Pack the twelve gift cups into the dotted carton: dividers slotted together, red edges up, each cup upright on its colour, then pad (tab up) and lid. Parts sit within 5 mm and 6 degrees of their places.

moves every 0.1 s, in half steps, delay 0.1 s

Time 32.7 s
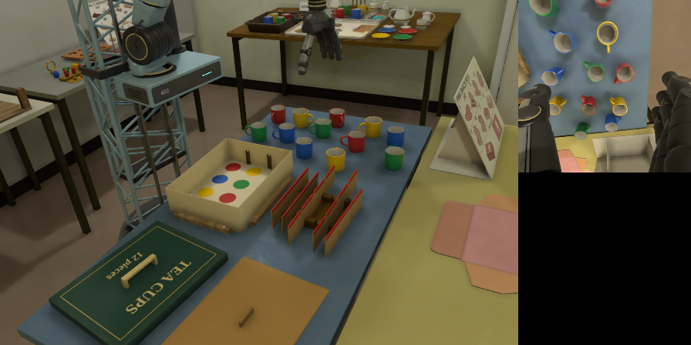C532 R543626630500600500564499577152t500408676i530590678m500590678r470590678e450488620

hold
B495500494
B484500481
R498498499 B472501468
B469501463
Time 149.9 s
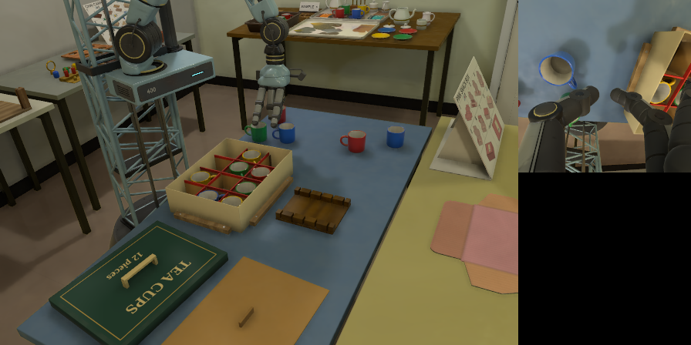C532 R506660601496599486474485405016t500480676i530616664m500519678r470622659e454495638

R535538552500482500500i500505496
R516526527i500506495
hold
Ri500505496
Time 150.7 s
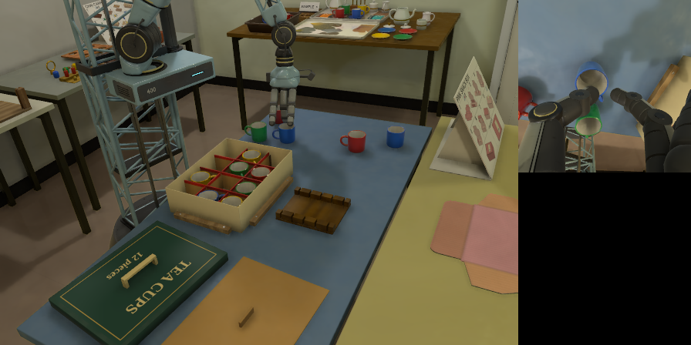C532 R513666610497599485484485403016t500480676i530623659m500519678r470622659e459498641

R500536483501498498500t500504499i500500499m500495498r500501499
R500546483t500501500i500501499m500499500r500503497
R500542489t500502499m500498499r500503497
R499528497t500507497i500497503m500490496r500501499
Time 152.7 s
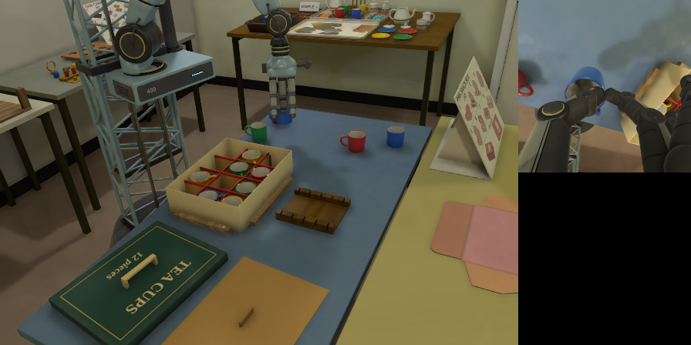C532 R509651604502599485507485401000t500489675i530608670m500509677r470607671e441488635

R443486440500452500500i500492504r500501499
R440494441500456500500
R443498444502458501500e464490475
R445500445501460503500i500496502e472492482
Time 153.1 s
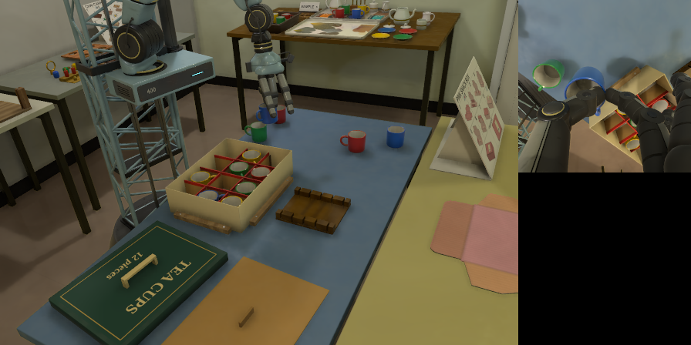C532 R497648591507599487541485410000t500489675i530599674m500509677r470604673e431485627

R448500448499460502500e472492482
R448500448500462500500e472494477
R450500449500462500500e473496476
R451500451500462500500e471496473
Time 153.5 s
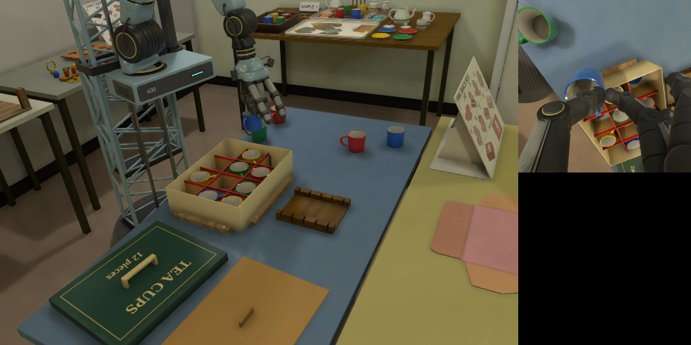C532 R486649580510599489565485426000t500489675i530595676m500509677r470603674e424483622

R449500451499462502500e473498474
R450498449499460502500e473498474
R452500449500460500500e476500472
R449504451500462500500e479502469
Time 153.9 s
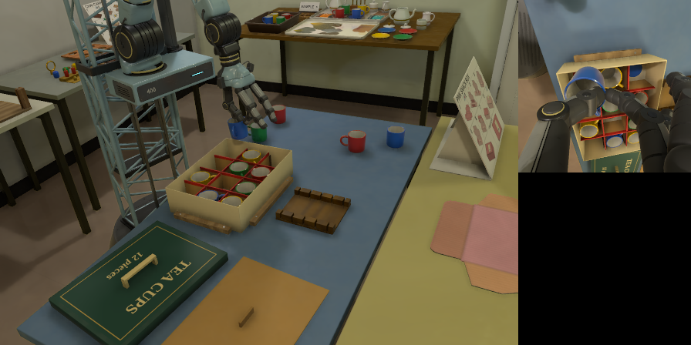C532 R475648569513599492584485448000t500489675i530595676m500509677r470603674e418483616

R449506451500462500500e481504468
R454512450500462500500e487508464
R457522453500460500500e496514456
R463526462500466500500e502514458
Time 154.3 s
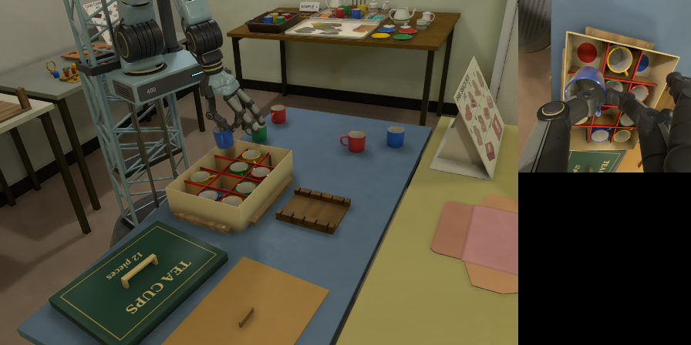C532 R465651558515599496595485474000t500489675i530595676m500509677r470603674e415485608

R479516480499482502500
hold
hold
R500498500498500499500
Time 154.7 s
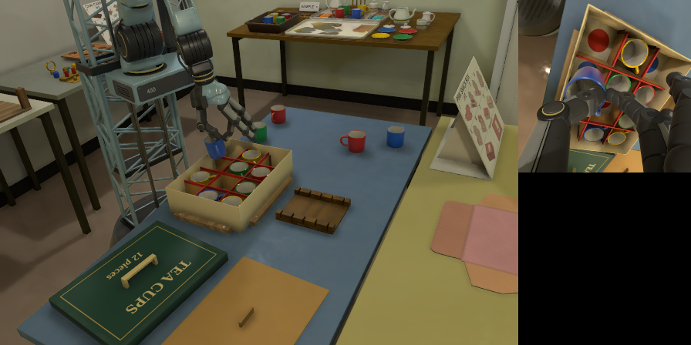C532 R461654555515599498598485486000t500489675i530595676m500509677r470603674e416486605

hold
hold
R498516499500498500500
R496536499
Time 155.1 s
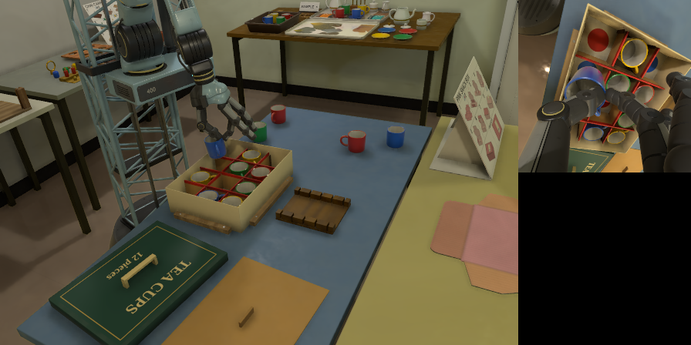C532 R461654554515599497598485486000t500489675i530595676m500509677r470603674e416486604

R499548497
R500552500500498500500
R499554502
R500556500500498500500
